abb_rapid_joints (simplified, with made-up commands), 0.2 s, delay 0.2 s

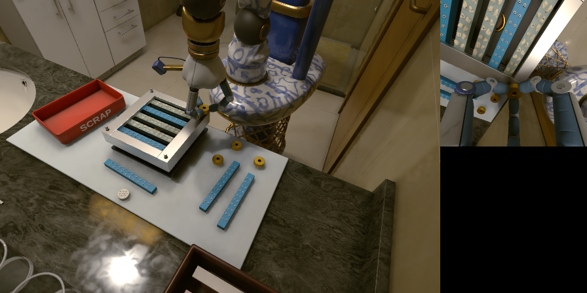R joints 7 5 26 118 -2 58 -171, 399 112 82, 1 0 -100, -98 -21 -1, 20, tips 0 -17 132, 17 8 132, -16 10 132. Torso joints 400. Camera 722 414 481, -51 -39 -77, -65 76 4
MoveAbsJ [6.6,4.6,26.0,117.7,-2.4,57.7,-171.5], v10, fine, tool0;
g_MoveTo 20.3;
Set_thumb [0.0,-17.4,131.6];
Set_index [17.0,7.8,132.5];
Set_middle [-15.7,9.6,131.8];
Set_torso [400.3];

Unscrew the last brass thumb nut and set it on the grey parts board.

MoveAbsJ [5.0,4.5,24.4,117.9,-2.2,57.2,-145.1], v40, fine, tool0;
g_MoveTo 22.5;
Set_thumb [0.0,-19.4,131.5];
Set_index [18.3,7.9,132.6];
Set_middle [-16.6,9.7,131.8];
